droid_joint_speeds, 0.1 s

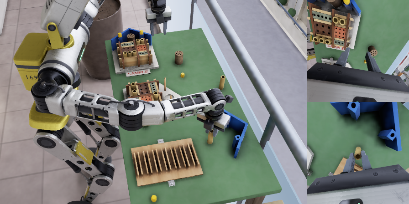R joints 90 15 -96 40 -81 80 -37, 624 -155 77, 6 11 -99, 88 -48 0, 21. L joints 130 73 -121 113 -77 92 -36, 377 343 172, 1 0 -100, 96 28 0, 49. Torso joints 392. Base. Camera 487 -951 1112, -7 67 -74, 100 9 -2

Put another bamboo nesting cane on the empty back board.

[0.25, 0.48, 0.02, 1.40, -0.01, 0.09, 0.39, 1.00, 0.00, 0.00, 0.00, 0.01, 0.00, 0.00, 0.01, 0.55, 0.000, 0.000, 0.000, 0.00]
